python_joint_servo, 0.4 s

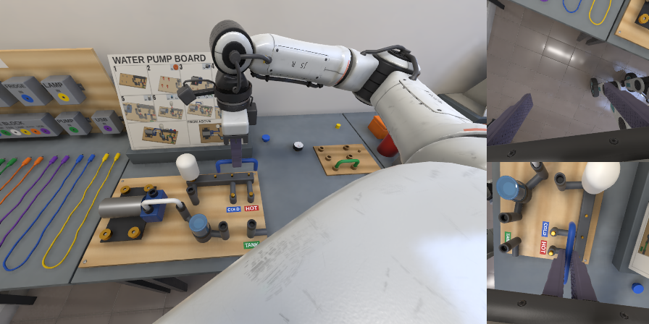R joints 86 49 -75 116 -87 102 7, 398 -201 165, 0 -1 -100, 87 -50 0, 10. L joints 141 85 -113 112 -75 114 -150, 330 430 270, 0 0 -100, 0 -100 0, 128. Torso joints 394. Base. Head -34 49. Camera 135 -44 510, 54 -37 -76, -56 -83 0
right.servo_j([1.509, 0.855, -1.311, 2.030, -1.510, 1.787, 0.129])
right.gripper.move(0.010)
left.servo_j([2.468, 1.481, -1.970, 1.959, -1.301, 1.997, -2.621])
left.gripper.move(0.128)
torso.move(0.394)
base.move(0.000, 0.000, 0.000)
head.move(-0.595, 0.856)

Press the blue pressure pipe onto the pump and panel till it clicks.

right.servo_j([1.547, 0.469, -1.370, 1.762, -1.556, 1.760, 0.244])
right.gripper.move(0.000)
left.servo_j([2.463, 1.481, -1.962, 1.956, -1.299, 1.999, -2.622])
